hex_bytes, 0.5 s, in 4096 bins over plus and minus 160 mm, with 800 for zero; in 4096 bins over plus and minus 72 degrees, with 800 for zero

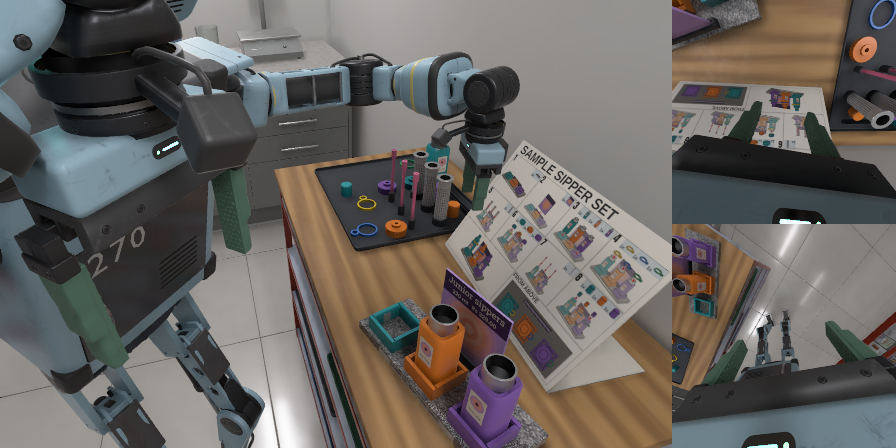R -112 200 219, 0 100 0, -47 0 -88, 110. L 260 444 727, 0 100 -2, -2 2 100, 60. Base. Camera 658, -1 57 82, 100 2 0

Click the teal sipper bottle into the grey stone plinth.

80080080080080080000058CD9F7F28017FC6A3750800800800
